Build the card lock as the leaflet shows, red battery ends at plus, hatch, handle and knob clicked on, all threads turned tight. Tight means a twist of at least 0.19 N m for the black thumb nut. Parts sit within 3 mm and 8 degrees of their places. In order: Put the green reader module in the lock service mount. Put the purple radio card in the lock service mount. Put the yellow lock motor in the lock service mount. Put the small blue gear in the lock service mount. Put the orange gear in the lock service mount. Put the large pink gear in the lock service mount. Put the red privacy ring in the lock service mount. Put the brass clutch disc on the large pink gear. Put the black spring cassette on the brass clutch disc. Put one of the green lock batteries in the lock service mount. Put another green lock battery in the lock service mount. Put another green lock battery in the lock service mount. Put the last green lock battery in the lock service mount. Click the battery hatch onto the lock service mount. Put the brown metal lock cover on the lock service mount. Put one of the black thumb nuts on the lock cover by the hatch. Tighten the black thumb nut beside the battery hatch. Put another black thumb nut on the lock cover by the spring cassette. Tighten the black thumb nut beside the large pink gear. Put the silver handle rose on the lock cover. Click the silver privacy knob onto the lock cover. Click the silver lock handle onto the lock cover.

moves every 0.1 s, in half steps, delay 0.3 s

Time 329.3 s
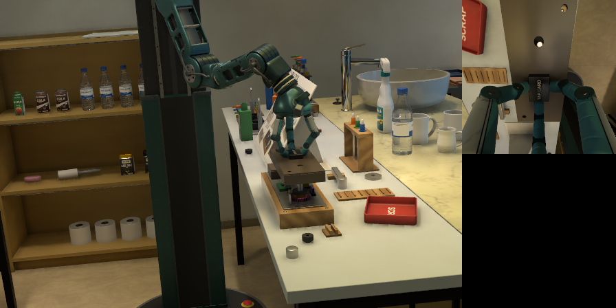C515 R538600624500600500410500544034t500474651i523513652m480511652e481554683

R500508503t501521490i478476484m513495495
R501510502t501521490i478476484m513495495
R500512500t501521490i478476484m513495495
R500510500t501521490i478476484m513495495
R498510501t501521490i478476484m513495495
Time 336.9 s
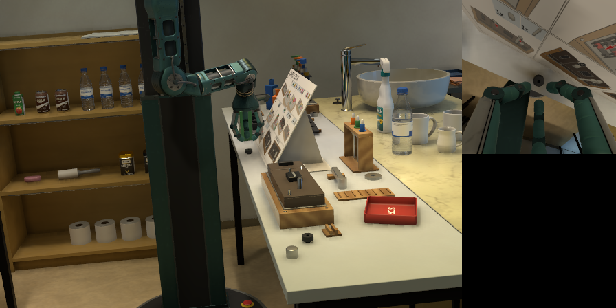C515 R512622759500600499505499400030t500476652i520512652m480512652e455563711

hold
hold
R500520500
R500538500500498500500
R501544502
R501536502
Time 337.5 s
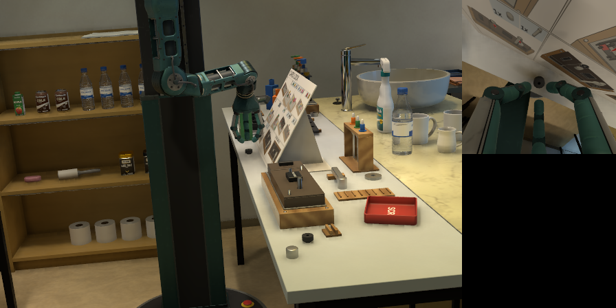C515 R512623759500600500504500400030t500476652i520512652m480512652e455563711

R500526500
R499516498
R500508500
hold
R500500500
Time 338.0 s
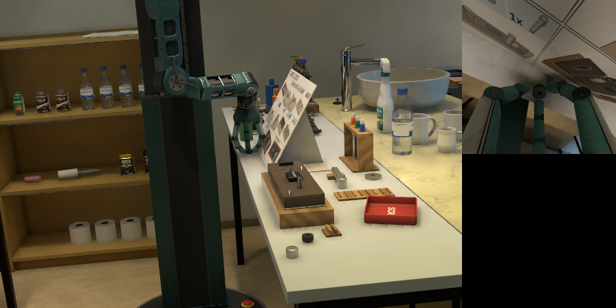C515 R512632759500600500505500400030t500476652i520512652m480512652e456563711

Rt500503500i498499500m502499500
Rt500505500i496498500m504498500
Rt500505500
Rt500505500i496498500m504498500
Rt500503500i496498500m504498500
Rt500502499i497498499m503498499
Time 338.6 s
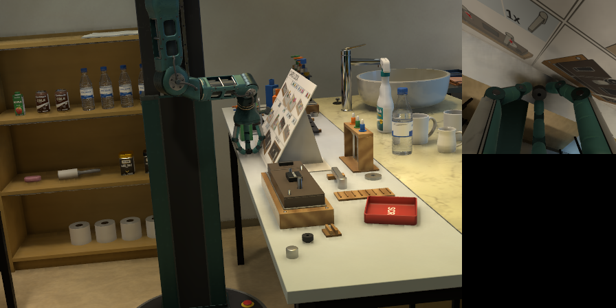C515 R512633759500600500505500400026t500479652i519511652m481511652e456563711

Rt500506497i492495496m508495496
Rt500510494i487492492m513493492
Rt500511495m513492492
hold
Rt500509496
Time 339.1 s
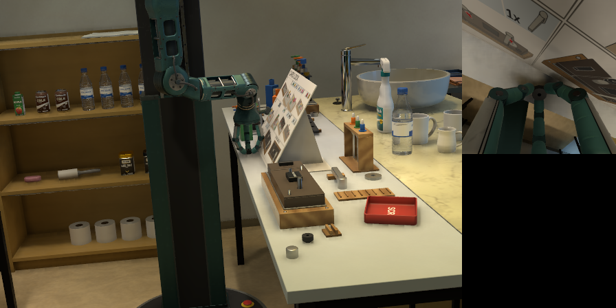C515 R512633759500600500505500400020t500482652i516509653m484509652e456563711

hold
hold
R500476500
R502452496503502500500
R508436471503506500500
R516432442500514500500
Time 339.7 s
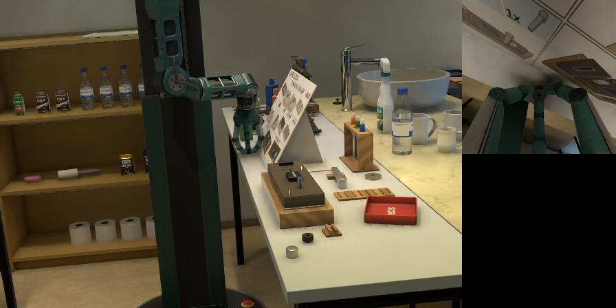C515 R512633759500600500505500400019t500482652i515509652m484509652e456563711

R524436419498518501500
R527444407498522501500
R529448403498522501500
R530448401498524501500
R532448400497524500500
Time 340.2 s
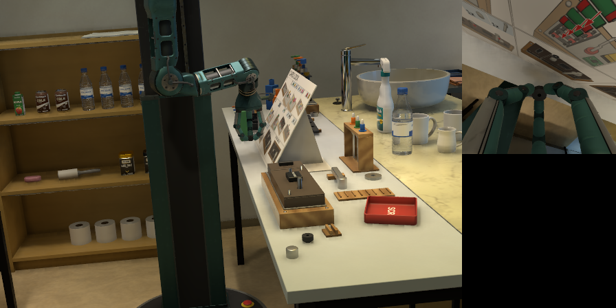C515 R515618749500600501497501400019t500482652i515509652m484509652e452563710

R532450400497522500500
R531456398497520500500
R533460394498520501500
R533468392498520501500
R536476392499520498500
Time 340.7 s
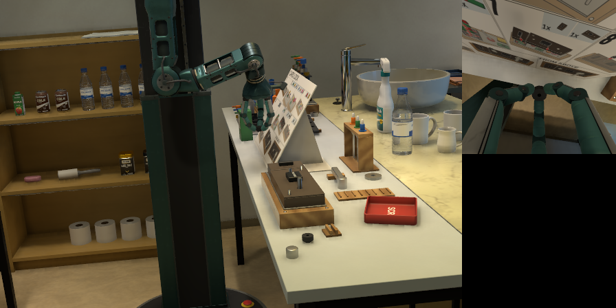C515 R522605724500600501477501403019t500482652i515509652m484509652e454563712

R539484392499518498500
R540492391499516498500
R539500390498514497500
R535508390496510498500
R530516391498508501500
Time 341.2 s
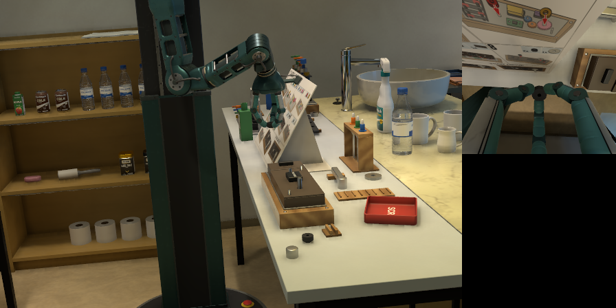C515 R530598697501600501461501408019t500482652i515509652m484509652e467562707

R527522391500506503500
R525524391500504503500
R526524392498504501500
R528524398498504501500
R527526407498504501500
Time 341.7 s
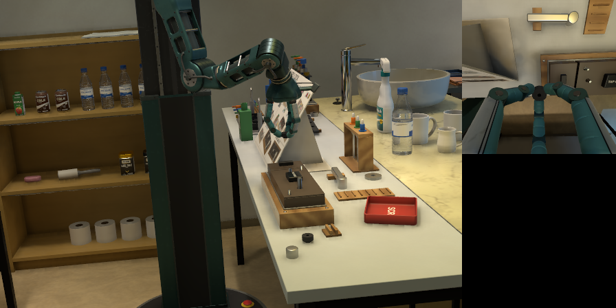C515 R538600669501600501452501412019t500482652i515509652m484509652e480558694

R519528435499504498500
R510532464
R503528488
R500518497498500501500
R500508500
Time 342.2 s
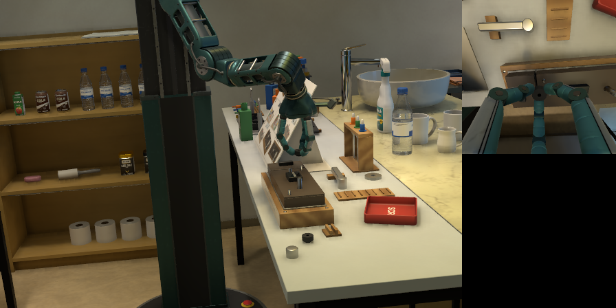C515 R544607644500600501449501414019t500482652i515509652m484509652e490548677

hold
hold
hold
R498500501
hold
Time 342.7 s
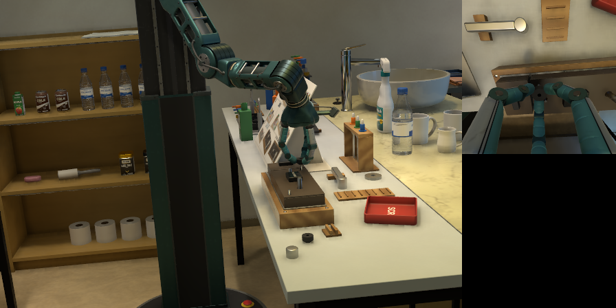C515 R545611643500600500449500414019t500482652i515509652m484509652e492546675

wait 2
R500502500
R502504499
R502506499
R502506499499500498500
R500508500
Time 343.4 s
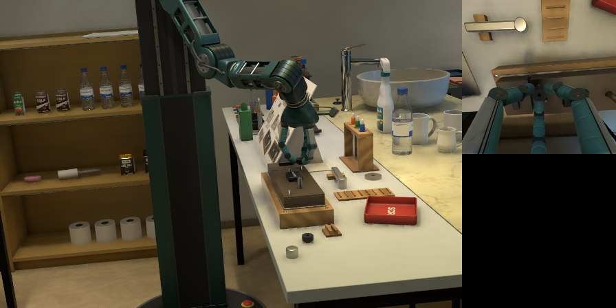C515 R545611643500600500449500414019t500482652i515509652m484509652e491547675

R498510501
R498512501
R500500500
R500498500
hold
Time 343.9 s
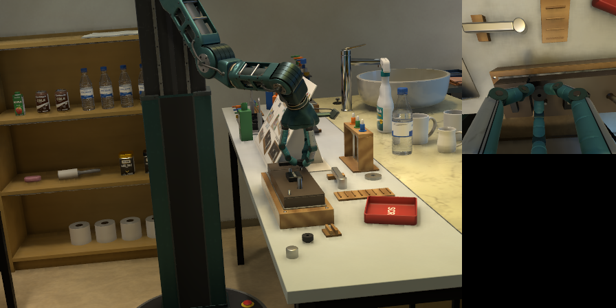C515 R545613642500600500449500414019t500483652i515509652m484509651e492547675

hold
hold
hold
hold
hold
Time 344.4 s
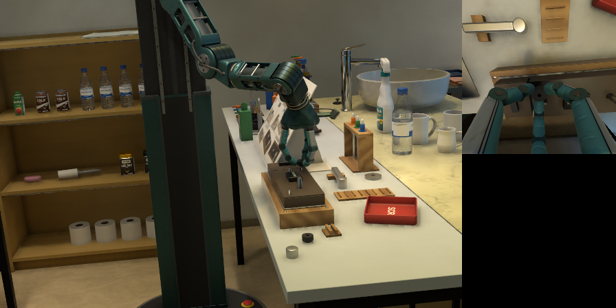C515 R545613642500600500449500414019t500482652i515509651m484509651e492547675

R502502499
R502506499
R500510500
R500514500
R500500500
hold
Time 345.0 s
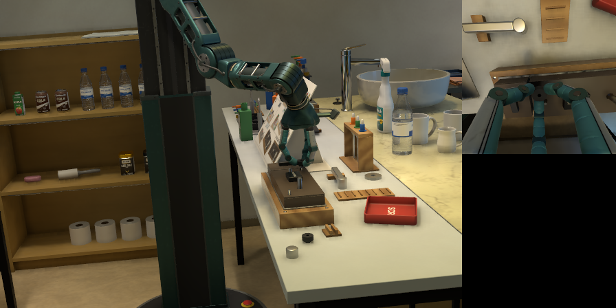C515 R545613642500600500449500414019t500483652i515509651m484509651e492546675

hold
hold
hold
hold
R500494500
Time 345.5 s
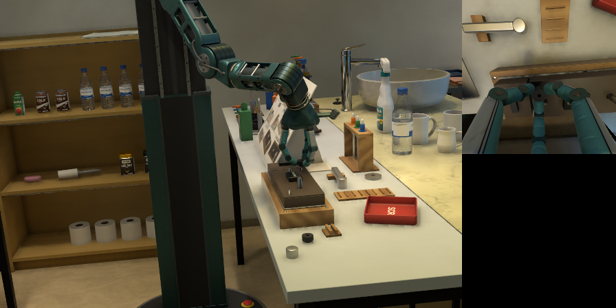C515 R545613642500600500449500414019t500483652i515509651m484509651e492546675

R500490500i487494494
R502490499i487494494
Ri487494494
R500498500i487494494
Ri487494493m512492494
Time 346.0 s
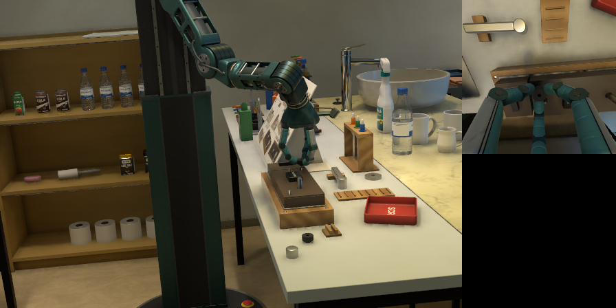C515 R545612642500600500449500414019t500482652i515509651m484509651e492547675

Ri487494493
Ri487494493
Ri487494494m513492494
Ri487494494
Ri487495494
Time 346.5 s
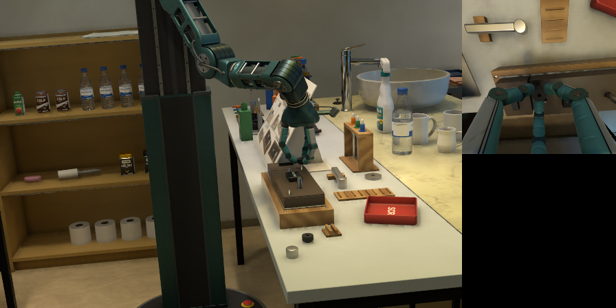C515 R545611642500600500449500414019t500483652i515509651m484509651e492547675

R498502501501500502500i487494493
R498506501i487494493
R498508501i487494493
R498510501i487495494
R500510500i487495494m513492493
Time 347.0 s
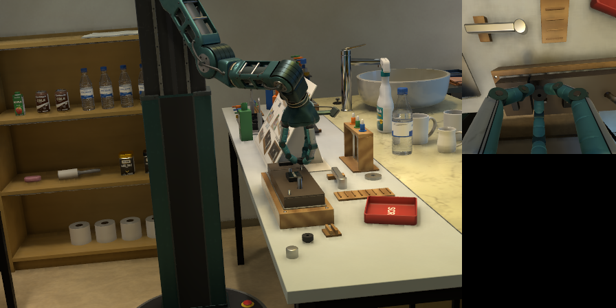C515 R545611642500600500449500414019t500483652i515509652m484509652e492546675

R500510500i487495494
R500508500i487495494
R500508500i487495494
R500508500i487495494
R500508500i487495494
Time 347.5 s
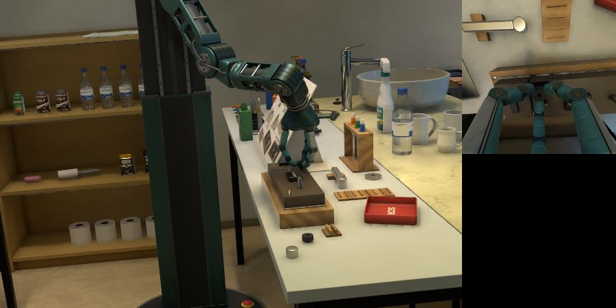C515 R545614643500600501449500414019t500482652i515509651m484509652e492546675

R500508500i487495494
R500500500i487495494
Ri487495494
Ri487495494
Ri487495494
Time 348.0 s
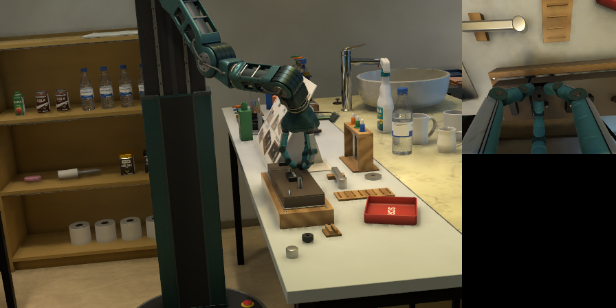C515 R545615643500600500449500414019t500482652i515509651m484509652e492546675

Ri487495494
Ri487495494
R500502497500502500500t500510496i486494493m514491493
R499502498500514500500t500516492i479490488m521487487
R499500498500532500500i479490488m521487487
